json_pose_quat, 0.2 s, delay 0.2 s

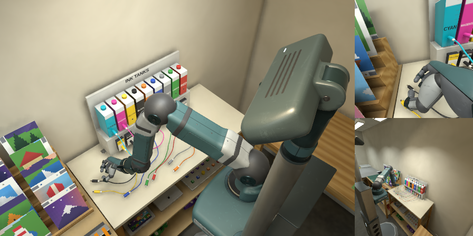R 585 264 91, 24 72 -65, 89 -44 -15, 13, tips 17 27 107, 17 67 108, 7 43 74. Base. Camera -110 531 1197, 46 -50 -74, -73 -68 1
{"arm": {"position": [0.585, 0.264, 0.091], "rotation": [0.274, -0.787, -0.455, -0.314], "gripper": 0.013, "thumb": [0.017, 0.027, 0.107], "index": [0.017, 0.067, 0.108], "middle": [0.007, 0.043, 0.074]}, "base": [0.000, 0.000, 0.000]}

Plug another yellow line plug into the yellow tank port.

{"arm": {"position": [0.576, 0.303, 0.036], "rotation": [0.249, -0.739, -0.529, -0.334], "middle": [0.007, 0.043, 0.073]}}
